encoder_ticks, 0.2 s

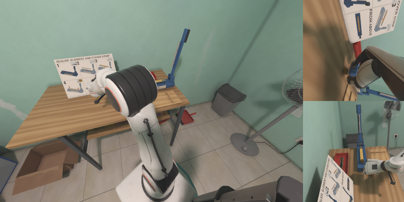R joints -1 13 109 -89 66 35, 608 -204 43, -26 -66 -70, 91 -42 5, 22, tips 21 36 177, 21 97 178, 9 62 105, -14 57 93, -31 56 84. Torso joints 344. Base. Camera 2 100 565, 53 -49 -68, -68 -73 0
2037,2195,3288,1041,2800,2444,22,21,36,177,21,97,178,9,62,105,-14,57,93,-31,56,84,344,0,0,2048

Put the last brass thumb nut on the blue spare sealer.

2039,2196,3289,1042,2796,2448,22,21,35,177,21,96,178,8,62,105,-14,57,93,-30,56,84,344,0,0,2048
